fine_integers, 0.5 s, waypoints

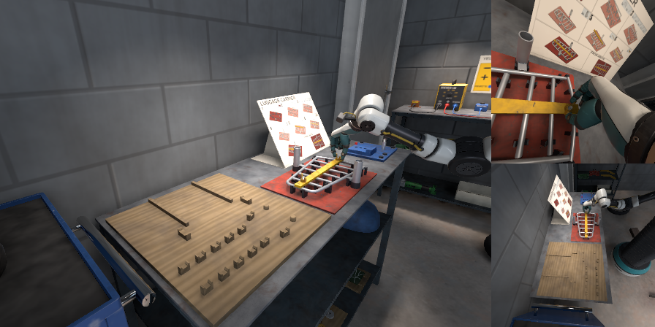R 524 -602 64, 0 0 -100, 42 -91 0, 11, tips 12 28 124, 16 65 125, 7 44 74, -10 40 66, -22 39 59. Base. Camera 825 347 393, 6 -93 -36, -100 -6 -2
52355,-60192,6416,30662,6767,61,1134,1226,2805,12410,1562,6521,12531,651,4357,7445,-1006,4021,6574,-2172,3924,5926,0,0,0

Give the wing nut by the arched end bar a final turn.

52311,-60194,6392,31297,1737,-55,0,1544,3577,12199,1539,5811,12327,651,4357,7145,-1006,4021,6274,-2072,3924,5626,-5,2,1
